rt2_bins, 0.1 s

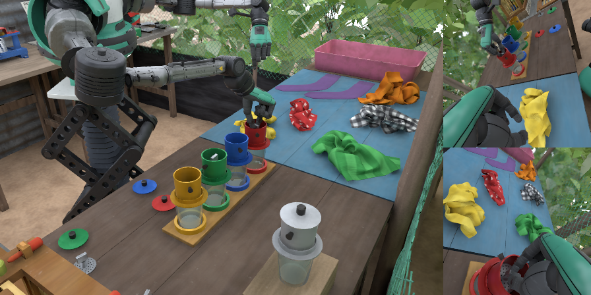R 505 -175 161, -1 -1 -100, 81 59 -2, 0, tips 14 37 124, 16 54 126, 6 45 63, -10 42 56, -22 42 51. L 507 196 221, 0 0 -100, 0 100 0, 5, tips 15 -32 124, 15 -61 125, 6 -44 74, -10 -40 66, -21 -39 60. Base. Camera 470 -1146 649, -6 86 -51, 100 6 -1

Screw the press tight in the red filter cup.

0 128 128 128 128 128 89 255 128 128 128 128 128 128 128 128 128 128 128 128 128 128 128 128 128 128 128 128 128 241 128 128 128 128 128 128 128 128 128 128 128 128 128 128 128 128 128 128
